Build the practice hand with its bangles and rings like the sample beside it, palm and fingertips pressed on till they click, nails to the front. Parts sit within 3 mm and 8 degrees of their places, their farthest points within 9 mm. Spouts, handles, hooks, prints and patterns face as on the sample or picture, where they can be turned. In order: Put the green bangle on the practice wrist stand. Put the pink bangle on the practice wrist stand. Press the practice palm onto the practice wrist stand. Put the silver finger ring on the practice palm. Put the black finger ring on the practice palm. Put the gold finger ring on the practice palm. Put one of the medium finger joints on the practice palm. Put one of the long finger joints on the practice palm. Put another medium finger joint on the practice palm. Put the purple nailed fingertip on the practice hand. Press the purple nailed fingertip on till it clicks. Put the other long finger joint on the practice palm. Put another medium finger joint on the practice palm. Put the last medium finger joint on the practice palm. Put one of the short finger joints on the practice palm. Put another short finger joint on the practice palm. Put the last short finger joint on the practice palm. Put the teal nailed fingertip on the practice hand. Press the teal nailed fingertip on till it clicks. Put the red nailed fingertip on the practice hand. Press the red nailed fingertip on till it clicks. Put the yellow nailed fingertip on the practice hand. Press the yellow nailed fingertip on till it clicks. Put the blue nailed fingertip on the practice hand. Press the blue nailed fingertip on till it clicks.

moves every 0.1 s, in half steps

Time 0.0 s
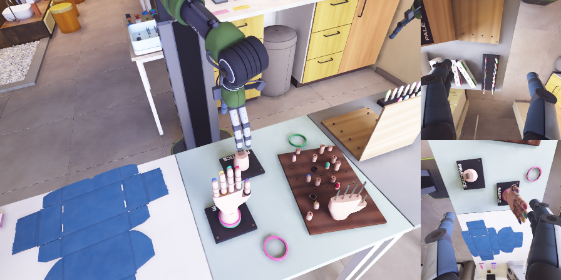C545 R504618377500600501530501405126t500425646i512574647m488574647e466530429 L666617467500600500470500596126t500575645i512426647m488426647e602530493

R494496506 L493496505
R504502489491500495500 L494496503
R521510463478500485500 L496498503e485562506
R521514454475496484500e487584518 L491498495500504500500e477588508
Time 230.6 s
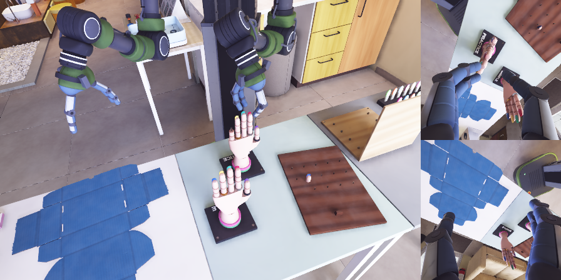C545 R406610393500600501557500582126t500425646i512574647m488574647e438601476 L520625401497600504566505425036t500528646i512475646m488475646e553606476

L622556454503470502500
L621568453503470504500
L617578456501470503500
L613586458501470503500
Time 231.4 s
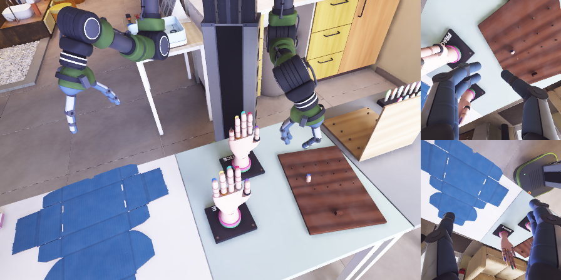C545 R406610393500600501557500582126t500425646i512574647m488574647e438601476 L556651387491599505587511452034t500527646i512475646m488475646e555606478

L584618469499470502500
L572620474499472502500
L557622480499474502500
L540610486499480502500
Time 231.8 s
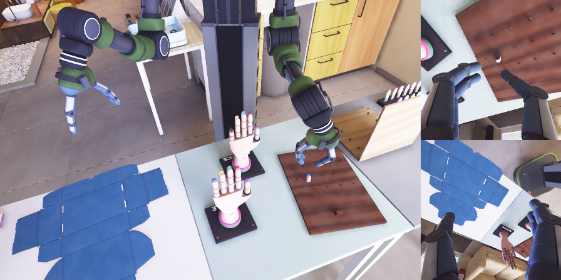C545 R406610393500600501557500582126t500425646i512574647m488574647e438601476 L567671383489599504593512466034t500527646i512475646m488475646e555606474

L523590492500486500500
L513562498
L504534500
L502514501
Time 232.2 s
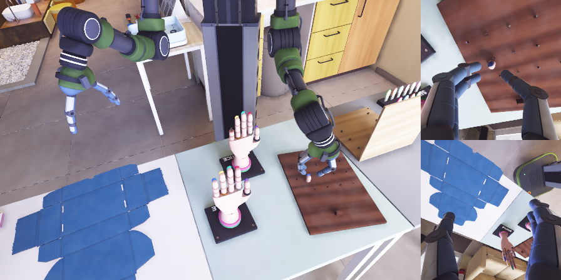C545 R406610393500600501557500582126t500425646i512574647m488574647e438601476 L569681382488599504595512470034t500527646i512475646m488475646e555606470

hold
hold
hold
L499510502t500495500i500504500m500505500
L501522503500498500500
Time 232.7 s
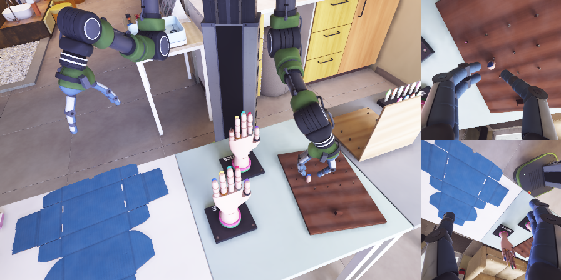C545 R406610393500600501557500582126t500425646i512574647m488574647e438601476 L569682382489599504595512470033t500525646i512476646m488476646e555606470

L500538504t500495500i500504500
L500546504t500495500i500504500m500505500
L500542504t500495500i500504500m500505500
L499532502t500495500i500504500m500505500
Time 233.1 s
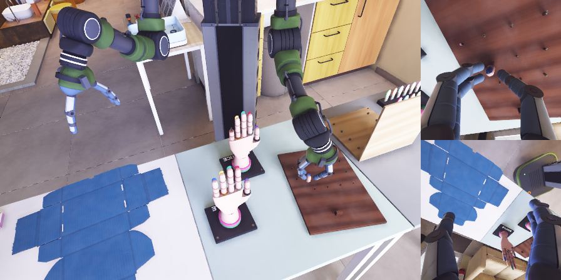C545 R406610393500600501557500582126t500425646i512574647m488574647e438601476 L569688382488599504595512471020t500519646i512481646m488482646e555606468

L500518500t500495500i500504500m500505500
L500508500t500495500i500504500m500505500
Lt500495500i500504500m500505500
L501500503t500495500i500504500m500505500
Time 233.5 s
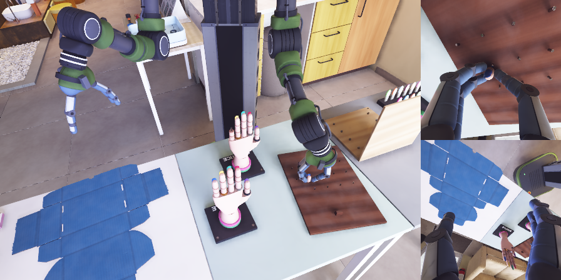C545 R406610393500600501557500582126t500425646i512574647m488574647e438601476 L569691382489599504595512471010t500513646i512485646m488487647e555606467

Lt500500499i500504501m500500499
L501498503t500501499i500504500m500500499
L501484503i500505500
L498470503i500501500
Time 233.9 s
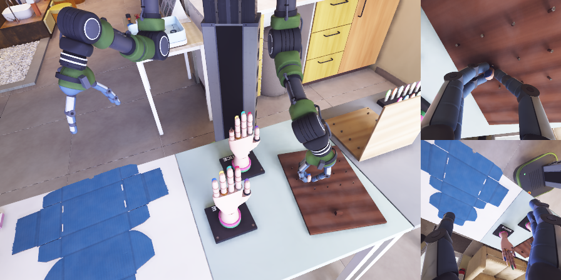C545 R406610393500600501557500582126t500425646i512574647m488574647e438601476 L569690382489599504595512471009t500514645i512489647m488487646e555606467

L490460517500496500500t500496499i500502499m500502499
L480458535500490500500t500493498i500503498m500504499
L461464565500480500500t500496499i500501499m500502500
L447474590500472500500t500497499i500502499m500502499
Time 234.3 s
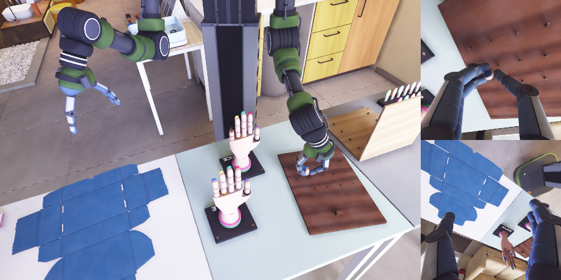C545 R406610392500600501557500582126t500425646i512574647m488574647e438601476 L566684386488599503596512475007t500512645i512489646m488488646e555606473

L439490604500468500500t500497499i500503499m500503499
L441504600500470500500t500496498i500504498m500504498
L454520577500476500500t500495498i500505498
L471532552t500494498m500505498
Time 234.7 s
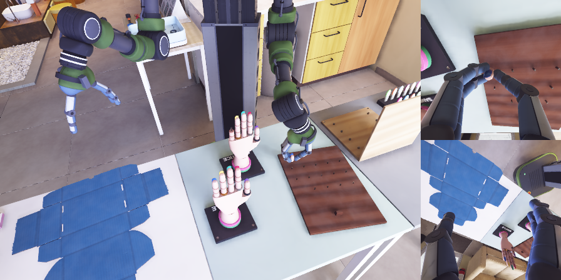C545 R406610393500600501557500582126t500425646i512574647m488574647e438601476 L557684402489599501599511492006t500512645i512489646m488488646e556606486

L484540528501492503500
L495540513
L498528503
hold
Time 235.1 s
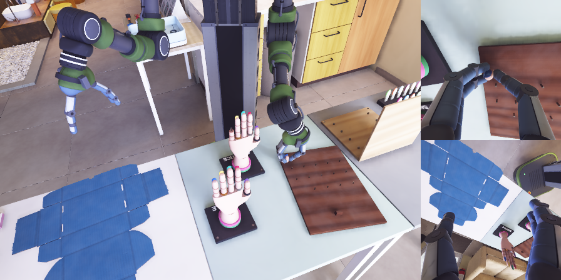C545 R406610392500600501557500582126t500425646i512574647m488574647e438601476 L555690405488599501599512495006t500512645i512489646m488488646e556606487

hold
L501500503
L501500503
hold
hold
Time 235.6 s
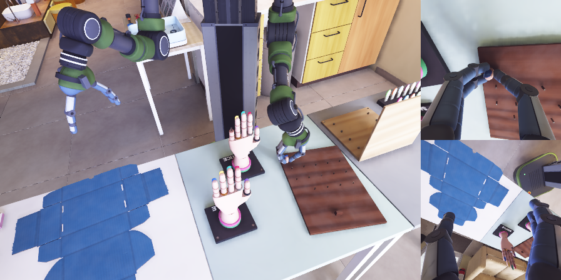C545 R406610393500600501557500582126t500425646i512574647m488574647e438601476 L555691405487599501599513495006t500512645i512489646m488488646e556606487

hold
hold
L502500501
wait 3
L499500502t500497499i500502499m500503499
L499502502t500501500i500501500m500501500
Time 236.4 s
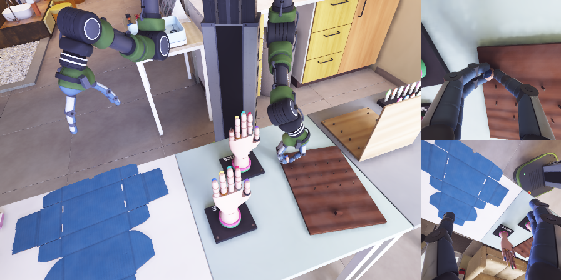C545 R406610393500600501557500582126t500425646i512574647m488574647e438601476 L555691405487599501599513495006t500512645i512489646m488488646e556606487

Lt500502500i500498500m500498500
L501498503t500503500i500497500m500497500
L501484503t500504500i500496500m500496500
L502466501500502500500t500509500i500491500m500491500
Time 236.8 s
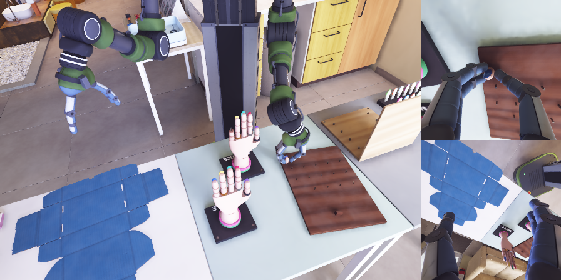C545 R406610393500600501557500582126t500425646i512574647m488574647e438601476 L555690405488599501599512495013t500516645i512486646m488484646e556606487

L500454500500512500500t500511500i500489500m500490500
L500452500500526500500i500491500
L500462500500554500500
L498476499500582500500
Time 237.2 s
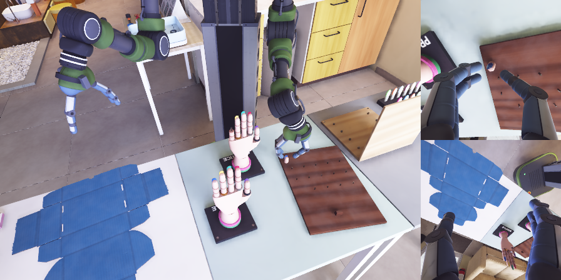C545 R406610393500600501557500582126t500425646i512574647m488574647e438601476 L555683405488599503596513477032t500525645i512476646m488476646e556606490

L498486499498598499500
L498490499498602499500i500499500
L500492500498586499500
L500494500498566499500
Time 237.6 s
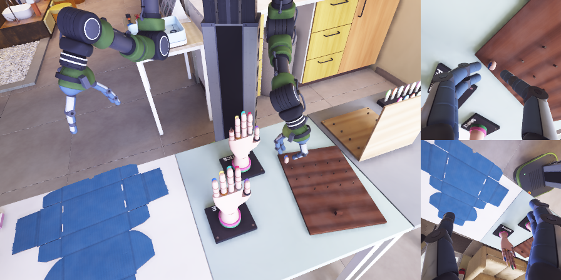C545 R406610393500600501557500582126t500425646i512574647m488574647e438601476 L554682405491599509572512431033t500526645i512475646m488475646e557605495

L500496500498540499500
L500498500
hold
hold
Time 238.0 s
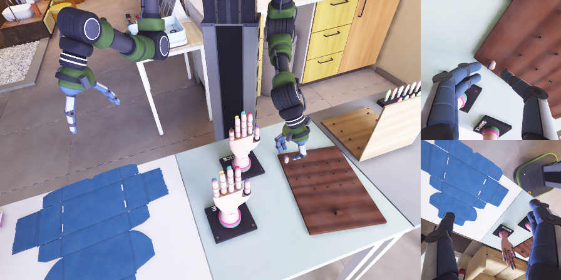C545 R406610393500600501557500582126t500425646i512574647m488574647e438601476 L554681404493599509562512423033t500526645i512475646m488475646e557605497

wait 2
L501510503t500496500i500504500m500504500
L501522503
L501538503i500504500
L501546503t500496500i500504500m500504500
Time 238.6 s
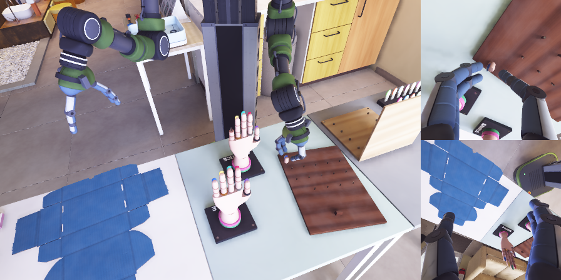C545 R406610393500600501557500582126t500425646i512574647m488574647e438601476 L554684404493599509563512423026t500522645i512478646m488479646e557605496

L501544503i500504500
L501534503t500497500i500504500m500504500
Lt500496500i500504500m500504500
L502508501i500504500
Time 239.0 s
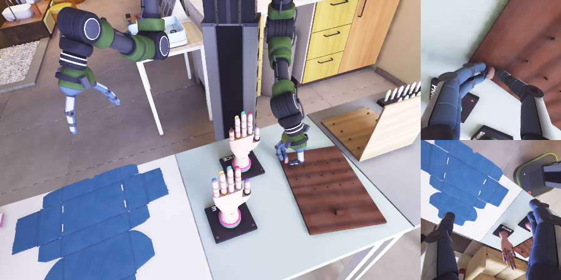C545 R406610393500600501557500582126t500425646i512574647m488574647e438601476 L554690404493599509563512423018t500518645i512483646m488483646e556605495

Lt500496500i500504500m500504500
L500500500t500497500i500504500
Lt500496500i500504500m500504500
L499496502i500505500m500504500
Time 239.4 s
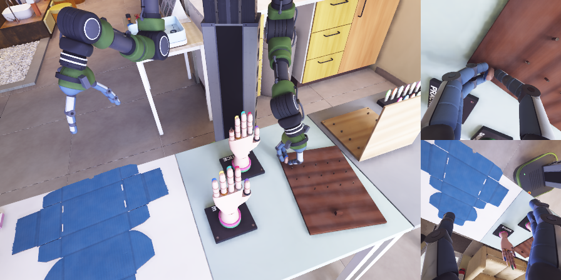C545 R406610393500600501557500582126t500425646i512574647m488574647e438601476 L555691404493599509563512423010t500514645i512487646m488487646e556605494

L499484502t500496500i500505500
L499464502t500501500i500505500m500499500
L497434498t500496499i500503499m500503499
L490408494t500491496i500506497m500507497
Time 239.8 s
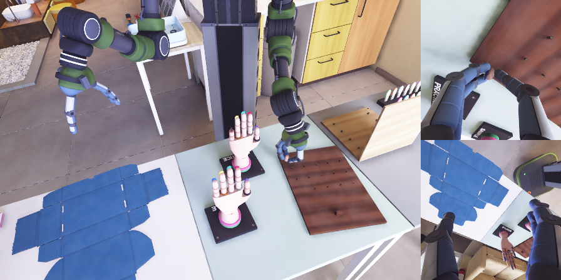C545 R406610393500600501557500582126t500425646i512574647m488574647e438601476 L554688404493599509563512423008t500514646i512490647m488487647e557605496

L478388485t500490496
L464378478502500501500t500493496i500505497m500505498
L452374471t500492497i500506497m500506498
L443376468t500491497i500507497m500507498
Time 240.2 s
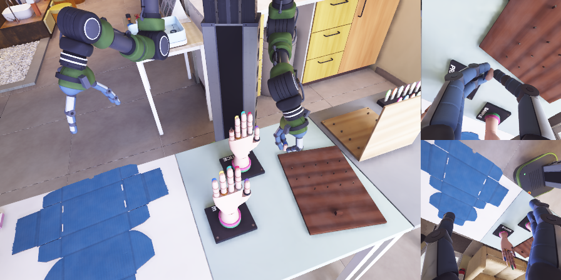C545 R406610393500600501557500582126t500425646i512574647m488574647e438601476 L550668401493599509563512423005t500512644i512490646m488489646e557605494

L435380465t500490496i500508497m500508497
L427384466t500489495i500509496m500509496
L420388471
L414392477t500489495i500510496m500510496
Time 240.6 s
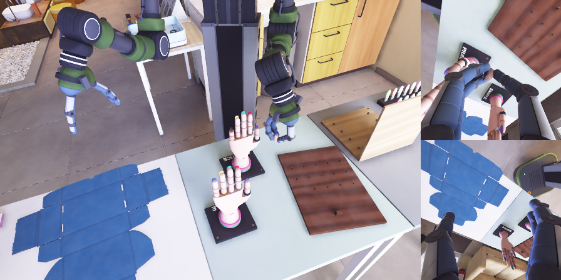C545 R406610393500600501557500582126t500425646i512574647m488574647e438601476 L538649395493599509563512423004t500511644i512491646m488489646e556606485

L407396486
L401402497
L394412514
L390424528500502500500
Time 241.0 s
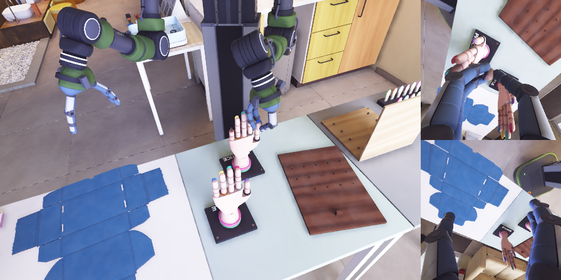C545 R406610393500600501557500582126t500425646i512574647m488574647e438601476 L523633393493599509563512423004t500511644i512491646m488489646e552606474

L389448543
L395474551
L414510550
L434540543
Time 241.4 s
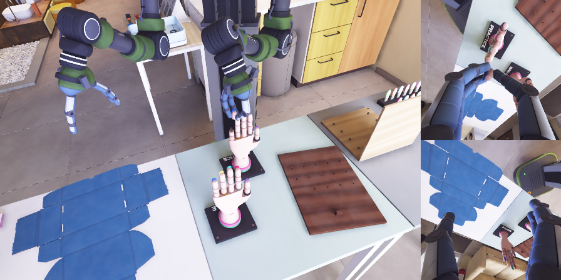C545 R406610393500600501557500582126t500425646i512574647m488574647e438601476 L505627400493599509562511422004t500511644i512491646m488489646e548606470

L461556529
L480554516501500503500
L493538508
hold
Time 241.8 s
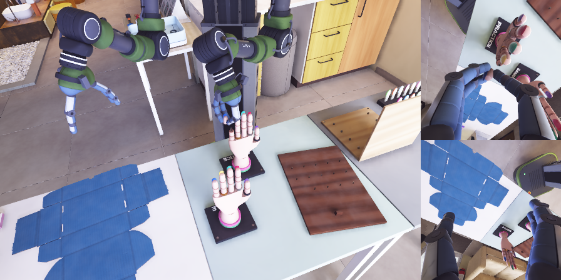C545 R406610393500600501557500582126t500425646i512574647m488574647e438601476 L500635404493599509562512422004t500511644i512491646m488489646e548606472

hold
hold
hold
L508500498
L516502493
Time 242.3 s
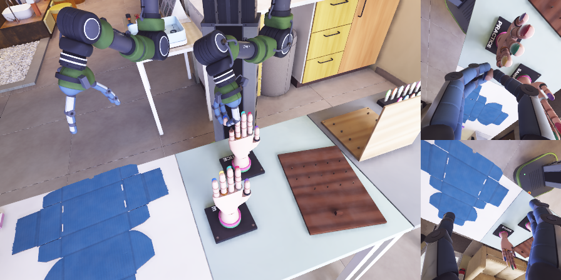C545 R406610393500600501557500582126t500425646i512574647m488574647e438601476 L500636404492599510562512422004t500511644i512491646m488489646e549606473

L522502489
L523504488
L518506492
L512508495
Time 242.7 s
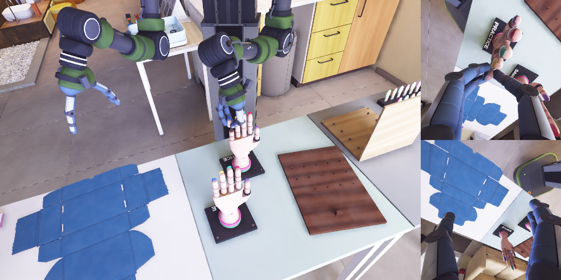C545 R406610393500600501557500582126t500425646i512574647m488574647e438601476 L503637402492599510562512422004t500511644i512491646m488489646e550606473

L507512499
L503514502
hold
hold
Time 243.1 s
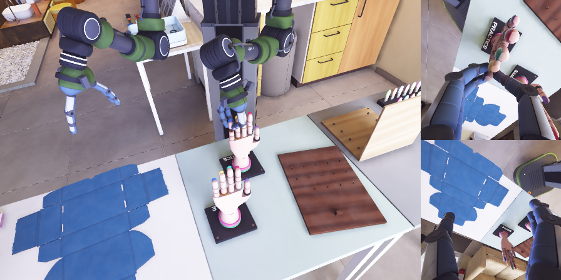C545 R406610393500600501557500582126t500425646i512574647m488574647e438601476 L504639401492599509562512422004t500511644i512491646m488489646e550606474

L501506503501500498500
hold
hold
hold
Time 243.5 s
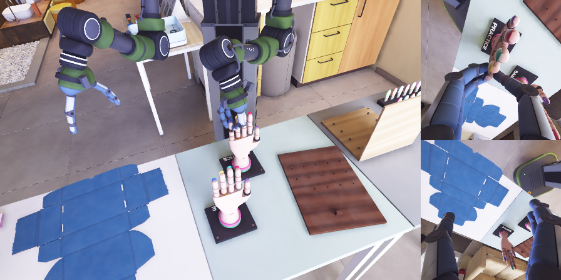C545 R406610393500600501557500582126t500425646i512574647m488574647e438601476 L504639401493599510562512422004t500511644i512491646m488489646e550606474

L501506503
L501512503
L501516503
L501516503
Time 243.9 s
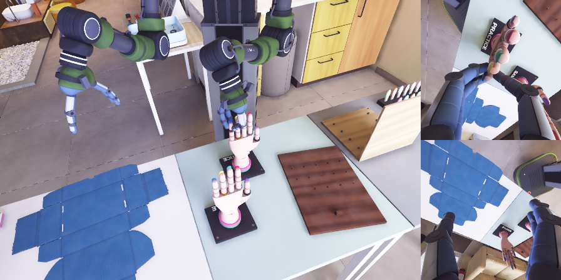C545 R406610393500600501557500582126t500425646i512574647m488574647e438601476 L504640401493599510562512422004t500511644i512491646m488489646e550606474

L499512502
hold
L498504503
L497498505
hold
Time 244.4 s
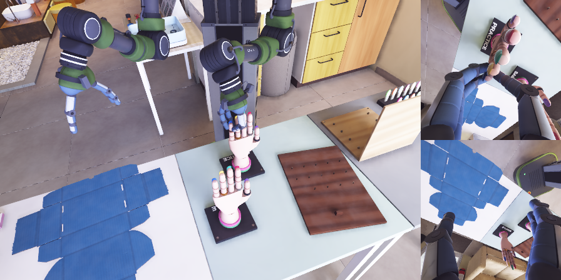C545 R406610393500600501557500582126t500425646i512574647m488574647e438601476 L504641401493599510562512423004t500511644i512491646m488489646e550606474

L498498503
hold
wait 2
L498498503t500495498i500505498m500505498
L498496503t500499500i500500501m500500501
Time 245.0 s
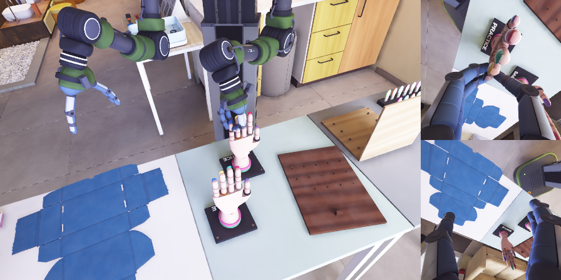C545 R406610393500600501557500582126t500425646i512574647m488574647e438601476 L504640402493599510562512422004t500512644i512491646m488489646e550606474

Lt500501500i500498500m500498500
Lt500502500i500497500m500497500
L499488502
L501476503
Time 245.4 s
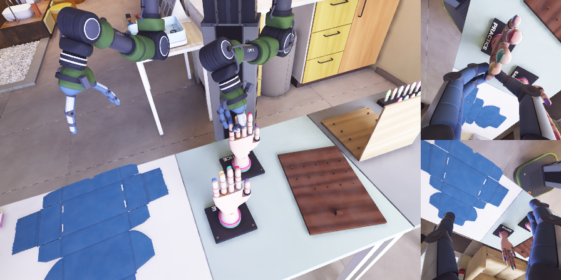C545 R406610393500600501557500582126t500425646i512574647m488574647e438601476 L504640402493599510562512422010t500515645i512488646m488487646e550606474

L501462503t500500499
L499456506498500499500
L493460512495500497500i500499500
L487470518490500494500t500501501i500497500m500499500
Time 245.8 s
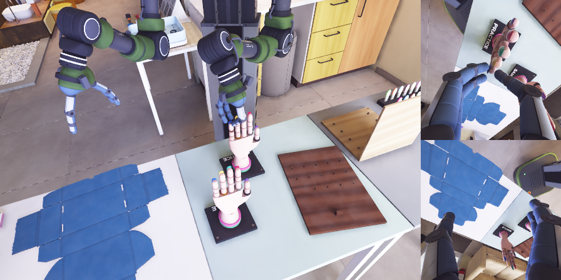C545 R406610393500600501557500582126t500425646i512574647m488574647e438601476 L503634402493599509562511422011t500515644i512488646m488486646e549606473

L484484521488500493500i500497500
L486496520491500492500t500502501i500497500m500498500
L489506515494500494500
L495514509
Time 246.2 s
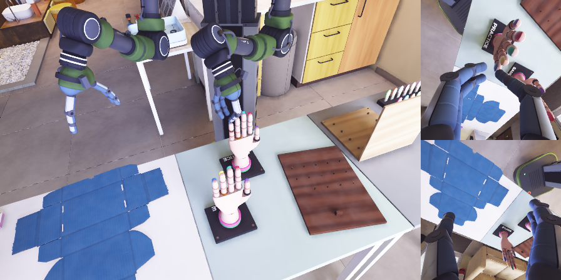C545 R406610393500600501557500582126t500425646i512574647m488574647e438601476 L501632405497600503562504422015t500516645i512485646m488484646e549606474

L498516503
L502516501
L502514501
L503516502t500501501
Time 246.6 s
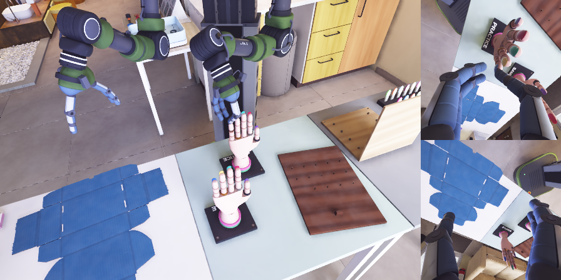C545 R406610393500600501557500582126t500425646i512574647m488574647e438601476 L501634405498600502562503422014t500515644i512484646m488484646e549606474

L503518502t500503502
L503522502
L503526502t500505503
L503530502t500506503
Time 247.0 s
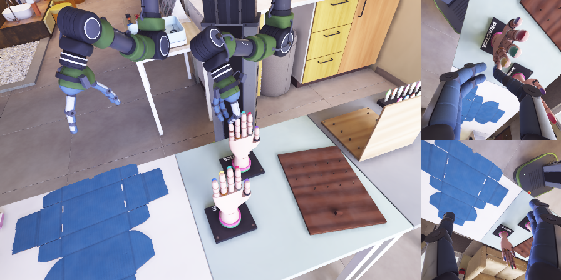C545 R406610393500600501557500582126t500425646i512574647m488574647e438601476 L501634405498600501563502422012t500513643i512484646m488484646e550606474

L503534504t500507504
L503536504t500508504
L503534504t500508504
L503536504t500509504
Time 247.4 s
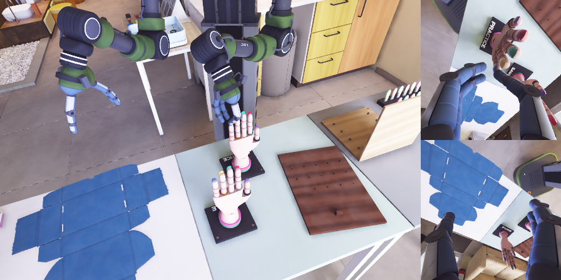C545 R406610393500600501557500582126t500425646i512574647m488574647e438601476 L501636404498600501563502422012t500513643i512484646m488484646e550606474

L503536504t500510505
Lt500511506
L502536505t500513506
hold
Lt500515507
Lt500516507
L502528505t500528506i500490500m500491500
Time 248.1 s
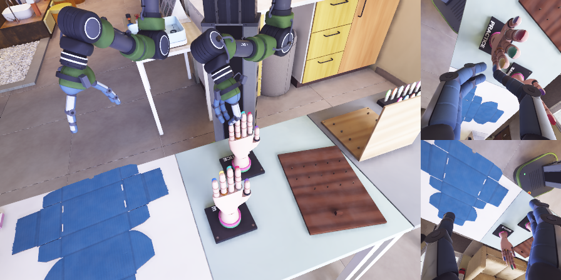C545 R406610393500600500557500582126t500425646i512574647m488574647e438601476 L501636404499600500563501422012t500513643i512484646m488484646e550606474

L502514505t500539504i500483501m500483501
L503496504t500542502i500485500
L506476501t500542501m500490500
L508448507503508504500t500505499i500496500
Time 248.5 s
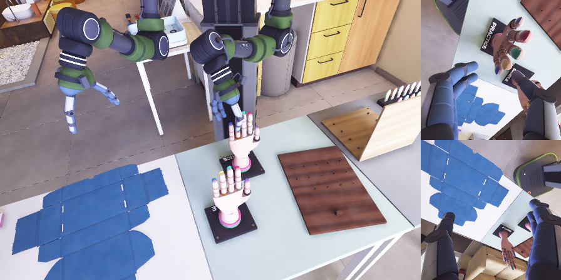C545 R405610393500600501557499582126t500425646i512574647m488574647e438601476 L501636405499600503562503422066t500551647i512469647m488468647e550607474

L508436523504516505500t500485499
L509436544506528506500t500481499
L509436558509536505500
L510440563509540505500
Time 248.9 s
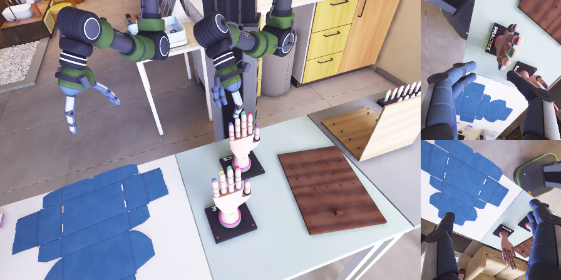C545 R406610393500600501557500582126t500425646i512574647m488574647e438601476 L502625410496600506552507415052t500536645i512467647m488467647e551606476

L510446560509540505500t500498500
L511458554508532502500
L509474544506524501500
L506486533503514502500
